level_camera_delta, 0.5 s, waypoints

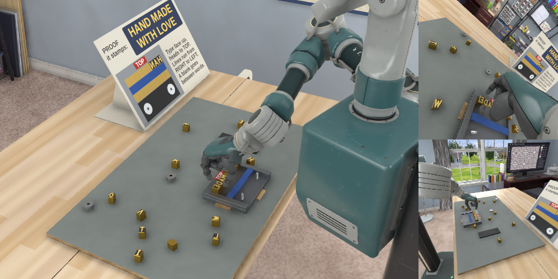R 18 815 981, -4 100 5, -85 -6 53, 17, tips 15 24 124, 16 69 126, 6 43 72, -10 41 64, -21 40 58. Camera 885, 0 58 82, 100 0 0

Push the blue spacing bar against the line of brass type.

R535496510497575498507t500496500i500505500m500500502r500499502l500499501
